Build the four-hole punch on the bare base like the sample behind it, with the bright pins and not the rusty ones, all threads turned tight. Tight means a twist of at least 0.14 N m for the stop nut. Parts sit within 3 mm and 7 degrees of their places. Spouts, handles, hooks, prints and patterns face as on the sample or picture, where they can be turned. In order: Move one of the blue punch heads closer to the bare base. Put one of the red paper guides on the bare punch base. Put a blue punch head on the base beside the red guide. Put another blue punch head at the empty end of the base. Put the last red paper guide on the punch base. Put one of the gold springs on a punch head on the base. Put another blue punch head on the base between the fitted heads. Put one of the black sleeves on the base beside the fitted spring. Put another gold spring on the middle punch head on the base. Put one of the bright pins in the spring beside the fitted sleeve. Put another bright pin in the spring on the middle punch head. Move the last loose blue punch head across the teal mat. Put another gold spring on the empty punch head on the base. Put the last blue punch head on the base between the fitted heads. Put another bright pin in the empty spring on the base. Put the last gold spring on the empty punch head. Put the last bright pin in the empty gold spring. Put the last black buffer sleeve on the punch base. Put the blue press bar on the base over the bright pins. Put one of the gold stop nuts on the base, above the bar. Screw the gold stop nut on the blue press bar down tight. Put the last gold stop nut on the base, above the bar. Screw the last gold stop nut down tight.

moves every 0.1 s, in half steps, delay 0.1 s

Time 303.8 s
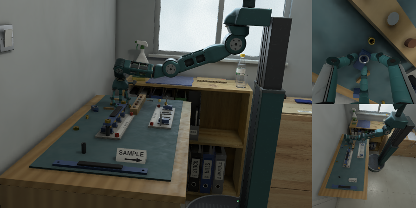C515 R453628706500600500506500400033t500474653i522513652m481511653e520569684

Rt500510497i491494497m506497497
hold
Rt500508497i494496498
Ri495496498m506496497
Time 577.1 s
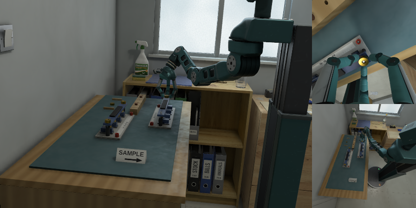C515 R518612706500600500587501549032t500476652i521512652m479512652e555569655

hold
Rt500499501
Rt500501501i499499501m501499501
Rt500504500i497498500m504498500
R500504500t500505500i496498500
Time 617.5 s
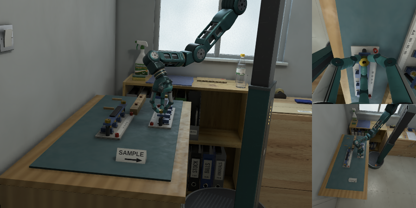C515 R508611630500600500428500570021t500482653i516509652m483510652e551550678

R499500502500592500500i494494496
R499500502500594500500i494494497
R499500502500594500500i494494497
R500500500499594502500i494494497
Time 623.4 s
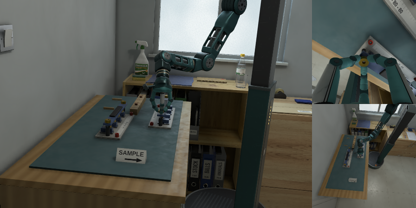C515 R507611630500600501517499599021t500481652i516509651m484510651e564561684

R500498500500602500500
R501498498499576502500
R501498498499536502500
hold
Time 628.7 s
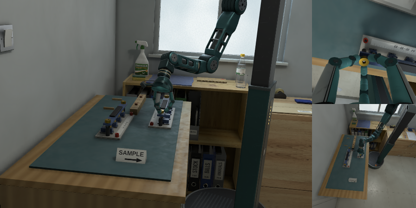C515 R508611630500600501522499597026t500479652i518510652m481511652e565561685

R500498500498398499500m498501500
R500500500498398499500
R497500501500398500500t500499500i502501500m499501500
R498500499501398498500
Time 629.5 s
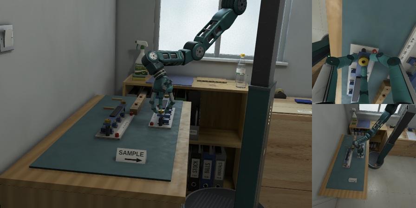C515 R507611631499600501404499527034t500475652i522513652m478512652e544541671

R503498499499440497500
R502500501500478500500
hold
hold
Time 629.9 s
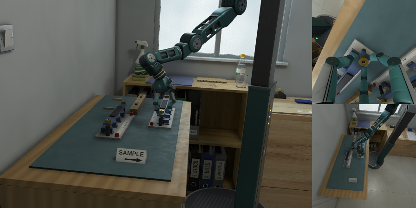C515 R507611630500600500400500500035t500475652i522513652m478513652e541534667

hold
hold
Rt500504500i496498500m504498500
R500502500i492496500
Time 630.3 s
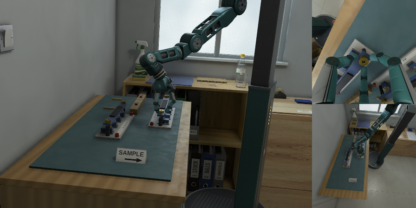C515 R507611630500600500400500501033t500475652i522513652m478513652e541534667

Ri497498500
Rt500504500i496498500m504498500
R500500500i497498500m504498500
R500500500500508500500t500501500m504498500
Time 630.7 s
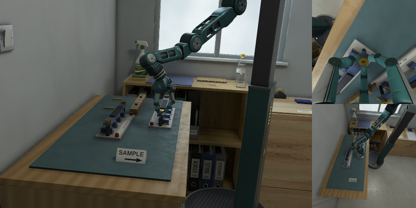C515 R507611630500600500400500501024t500479652i517510652m482510652e541534667

R500500500500542500500t500502499i497498498m503498498
R500502500500580500500t500505498i493496496m507496496
R499502502500598500500t500507497i493496496m508495495
R501500503500602500500t500507497i492495496m509495495
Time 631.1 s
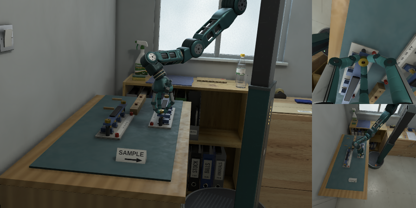C515 R507611630500600501412500548021t500480652i515509652m484509652e547545674

R502498501500602500500t500508496m510494495
R500500500500602500500t500508496i491494495m510494495
R500500500499602502500
R502498501499602502500
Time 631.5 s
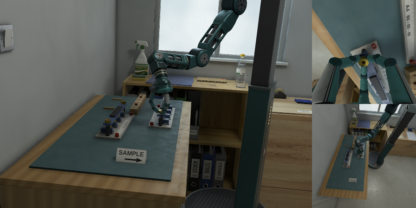C515 R507611631500600501469499595021t500481651i515509651m484509652e557556682

R503498499499602502500
R501498498500602500500
R501498498500602500500
R501498498499596502500
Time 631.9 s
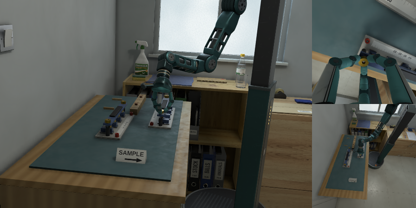C515 R507611631501600501543499590021t500481651i515509651m484509652e567562685

R501498498499560502500
hold
R499498497
hold
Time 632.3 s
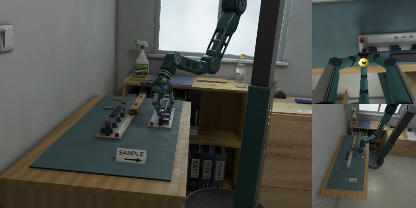C515 R508611631500600500565500576021t500481651i515509651m484509652e570563685

Rt500506498i493495497m507495496
Rt500502499i498498499m503498499
R499496497502492501500t500499500i501500500m499500500
R499496497502458501500t500499500m499501500
R500498500501420498500t500498500i501501500m498501500
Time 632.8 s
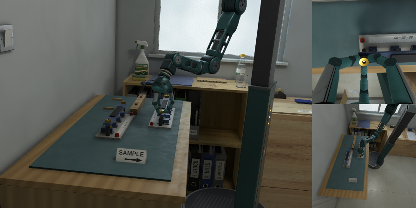C515 R508611630500600500561500579024t500480651i517510652m483510652e570563685

R499500502501402498500t500497500i501501499m498501500
R497502501500398500500t500497500i501501499m498501500
R498500499500396500500t500499500
R500500500499396497500t500499500i503502500m498501500
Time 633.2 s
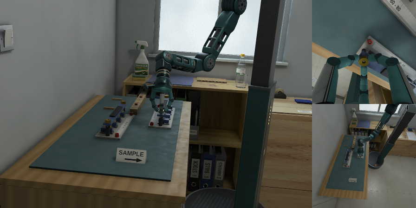C515 R508611630500600501484499599029t500477651i519511651m480511652e560558683

R500500500499398497500t500498501i503502501m498501500
R498500499500400500500m498501500
R498498499500398500500
R500498500500398500500t500499500
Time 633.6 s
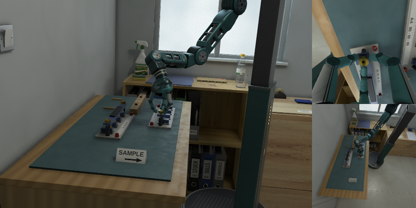C515 R507611630500600501427499569033t500475652i521512652m479512652e552551679

R500498500500398500500
R501500498501404498500
R503498499501440498500
R502498501501478498500
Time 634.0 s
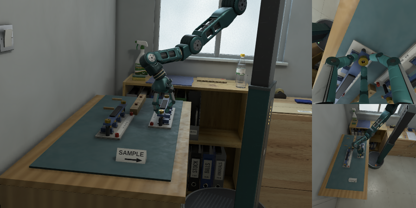C515 R507611630500600500400500502034t500474652i522512652m478513652e541534667

hold
hold
R500502500t500502500i498499500m502499500
R500504500t500504500i496498500m503498500
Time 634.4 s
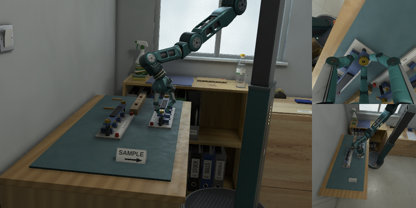C515 R508611630501600500400501501033t500475652i521512652m478512652e541533667

Rt500504500
Rt500504500i496498500m504498500
Rt500504500i496498500
R500500500499506502500t500504500m504498500
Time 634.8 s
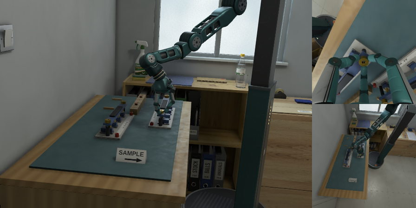C515 R507611630501600501400501501025t500479652i517510652m482510652e541533667

R500500500499542502500t500501499i498499499m502499499
R500500500500580500500t500505497i494496496m506496496
R499500502500598500500t500508496i490494495m510494495
R499500502500602500500t500507497i492495496m509495496
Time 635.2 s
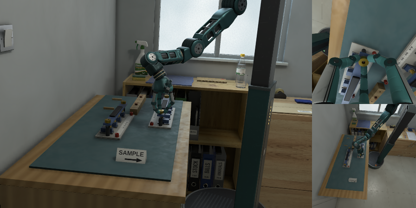C515 R507611630500600501412500548021t500480652i515509652m483510652e547545674

R500498500499602502500t500508497i491495496m509494496
R502498501499602502500t500509496i490494495m510494495
R502498501498602499500
R500498500498602499500
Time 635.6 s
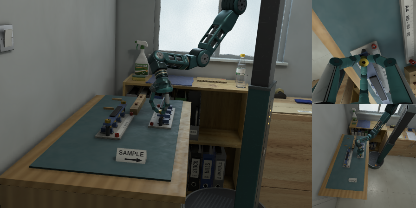C515 R507611630500600501469500595021t500481652i515509652m484510652e557556682

R500498500500602500500
R502498501501602503500
R503498499501602503500
R501498498499596502500
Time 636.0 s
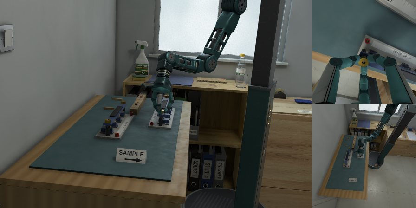C515 R507611631500600501542499591021t500481652i515509652m483510652e567562685

R501498498497562501500
hold
hold
hold
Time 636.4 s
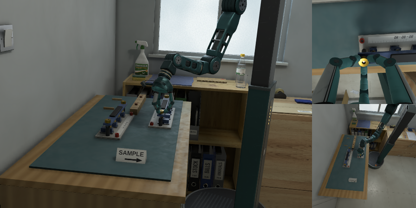C515 R507611631500600500565500576021t500481651i515509652m483510652e570563685

Rt500504498i495497497m505496497
R501496498501492498500t500499500i499500500m501500500
R501496498501458498500i501500500m499500500
R500498500500420500500t500498500i501500500m498501500
R499500502500402500500t500498500i501501499m498501500
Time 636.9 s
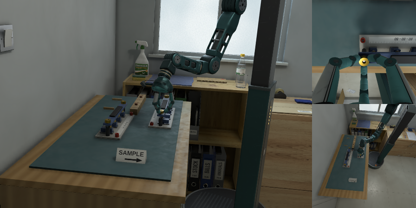C515 R508611630500600500548500588024t500480652i517510653m482510652e567562685

R497500501501398498500t500497500i501501499m497501500
R498500499501398498500i502501500
R500500500498398499500t500498500i503502500m498501500
R500500500498398499500t500498500i503502500m498501500
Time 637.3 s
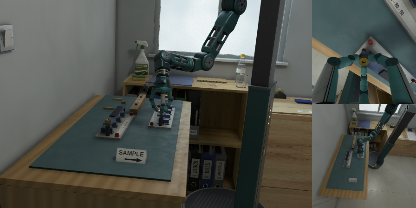C515 R508611630500600501475499597029t500477652i519511652m480512652e557556682

R498500499500398500500
R498500499500398500500t500499501i502501501
R500500500500398500500t500499501
R501498498500398500500
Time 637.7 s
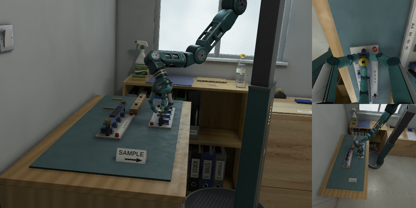C515 R507611630500600500415500553034t500475652i522513652m478512652e547545674

R501498498501404498500
R503498499501440498500
R502498501501478498500
hold
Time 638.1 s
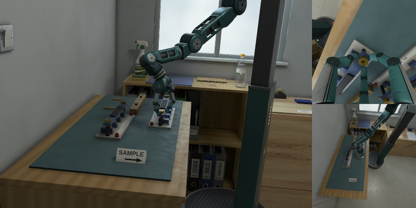C515 R508611630500600500400500501035t500474653i522513653m478513652e541534667

hold
R499502502t500503500i497498500m502499501
R500504500t500506500i495497500m504498501
Ri495497500m504498500
